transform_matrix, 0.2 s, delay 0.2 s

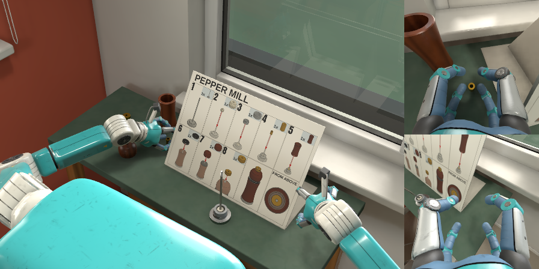R 488 -182 162, 63 43 -64, 3 -84 -54, 66, tips 0 -40 123, 40 0 123, 0 39 123, -39 0 123. L 616 346 38, 80 -21 -56, 20 -79 58, 34, tips 0 24 123, 24 0 123, 0 -24 123, -24 0 123. Camera -353 -406 1121, 63 41 -66, 54 -84 0
right matrix: 0.774 0.026 0.633 0.488 -0.327 -0.840 0.434 -0.182 0.543 -0.542 -0.641 0.162; gripper: 0.066; thumb: 0.000 -0.040 0.123; index: 0.040 0.000 0.123; middle: 0.000 0.039 0.123; ring: -0.039 0.000 0.123
left matrix: 0.565 0.201 0.800 0.616 0.577 -0.789 -0.210 0.346 0.589 0.580 -0.562 0.038; gripper: 0.034; thumb: 0.000 0.024 0.123; index: 0.024 0.000 0.123; middle: 0.000 -0.024 0.123; ring: -0.024 0.000 0.123

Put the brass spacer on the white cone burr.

right matrix: 0.774 0.026 0.633 0.488 -0.326 -0.840 0.434 -0.182 0.543 -0.542 -0.641 0.162; ring: -0.040 0.000 0.123
left matrix: 0.566 0.201 0.800 0.616 0.577 -0.789 -0.210 0.346 0.589 0.580 -0.563 0.029; index: 0.023 0.000 0.123; middle: 0.000 -0.023 0.123; ring: -0.023 0.000 0.123
